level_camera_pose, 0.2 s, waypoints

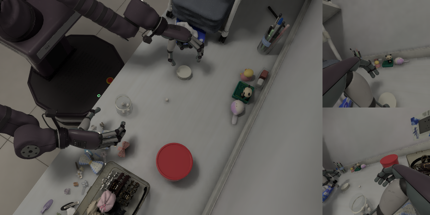R -156 807 288, 47 50 72, 84 -2 -53, 86, tips 15 -8 140, 21 92 141, 4 93 141, -12 93 136, -27 96 121. L 109 823 527, 31 88 -35, -95 31 -6, 78, tips 15 4 139, 24 -89 141, 6 -88 141, -9 -32 70, -22 -32 63. Camera 913, 2 93 38, 100 -2 0
R461702322547550572584498447086t500500500i500500500m500500500r500500500l500500500 L527706382531588465405531494078t500500500i500500500m500500500r500500500l500500500

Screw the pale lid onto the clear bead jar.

R464704323537548579593490464086m500501500 L528705380508599489401509506077i500501500r500500499
